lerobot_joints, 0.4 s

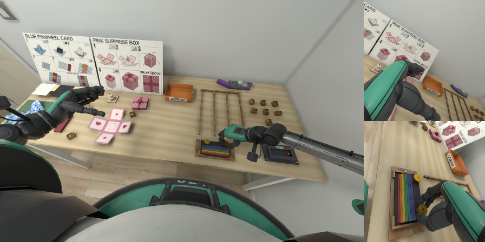R joints 34 67 -72 114 62 -32 -11, 351 -171 47, -1 -1 -100, 54 84 -1, 18, tips 15 32 124, 24 63 125, 6 65 125, -10 43 56, -22 42 51. L joints -32 14 43 130 91 -57 21, 349 321 286, 43 -84 -34, -90 -44 -4, 96, tips 15 12 123, 21 -106 124, 4 -106 125, -13 -107 122, -28 -104 102. Torso joints 373. Base. Camera 80 9 619, 55 7 -84, 12 -99 0
{"right_j1.pos": 34.3, "right_j2.pos": 66.9, "right_j3.pos": -72.0, "right_j4.pos": 113.9, "right_j5.pos": 62.4, "right_j6.pos": -31.6, "right_j7.pos": -11.4, "right_grip.pos": 18, "right_thumb_x.pos": 15.3, "right_thumb_y.pos": 31.6, "right_thumb_z.pos": 123.6, "right_index_x.pos": 24.4, "right_index_y.pos": 63.2, "right_index_z.pos": 125.0, "right_middle_x.pos": 6.0, "right_middle_y.pos": 65.3, "right_middle_z.pos": 124.8, "right_ring_x.pos": -10.4, "right_ring_y.pos": 42.7, "right_ring_z.pos": 55.9, "right_little_x.pos": -22.0, "right_little_y.pos": 41.6, "right_little_z.pos": 50.9, "left_j1.pos": -31.9, "left_j2.pos": 13.5, "left_j3.pos": 42.9, "left_j4.pos": 130.2, "left_j5.pos": 90.7, "left_j6.pos": -56.6, "left_j7.pos": 20.5, "left_grip.pos": 100, "left_thumb_x.pos": 15.0, "left_thumb_y.pos": 12.0, "left_thumb_z.pos": 123.1, "left_index_x.pos": 21.1, "left_index_y.pos": -105.6, "left_index_z.pos": 124.2, "left_middle_x.pos": 4.0, "left_middle_y.pos": -106.2, "left_middle_z.pos": 125.3, "left_ring_x.pos": -12.6, "left_ring_y.pos": -106.9, "left_ring_z.pos": 121.5, "left_little_x.pos": -28.1, "left_little_y.pos": -104.4, "left_little_z.pos": 102.2, "t1.pos": 373.1, "forward.pos": 0.0, "left.pos": 0.0, "turn_left.pos": 0.0}

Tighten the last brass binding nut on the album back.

{"right_j1.pos": 6.4, "right_j2.pos": 57.6, "right_j3.pos": -48.2, "right_j4.pos": 123.2, "right_j5.pos": 11.2, "right_j6.pos": -53.1, "right_j7.pos": 50.5, "right_grip.pos": 3, "right_thumb_x.pos": 17.0, "right_thumb_y.pos": 43.5, "right_thumb_z.pos": 119.7, "right_index_x.pos": 22.4, "right_index_y.pos": 56.2, "right_index_z.pos": 123.0, "right_middle_x.pos": 6.1, "right_middle_y.pos": 57.2, "right_middle_z.pos": 121.8, "right_ring_x.pos": -10.6, "right_ring_y.pos": 43.0, "right_ring_z.pos": 55.8, "right_little_x.pos": -21.6, "right_little_y.pos": 41.6, "right_little_z.pos": 50.8, "left_j1.pos": -31.9, "left_j2.pos": 13.6, "left_j3.pos": 42.9, "left_j4.pos": 130.3, "left_j5.pos": 90.7, "left_j6.pos": -56.6, "left_j7.pos": 20.7, "left_grip.pos": 100, "left_thumb_x.pos": 15.0, "left_thumb_y.pos": 12.0, "left_thumb_z.pos": 123.1, "left_index_x.pos": 21.1, "left_index_y.pos": -105.6, "left_index_z.pos": 124.2, "left_middle_x.pos": 4.0, "left_middle_y.pos": -106.2, "left_middle_z.pos": 125.3, "left_ring_x.pos": -12.6, "left_ring_y.pos": -106.9, "left_ring_z.pos": 121.5, "left_little_x.pos": -28.1, "left_little_y.pos": -104.4, "left_little_z.pos": 102.2, "t1.pos": 372.2, "forward.pos": -0.1, "left.pos": 0.0, "turn_left.pos": 0.0}
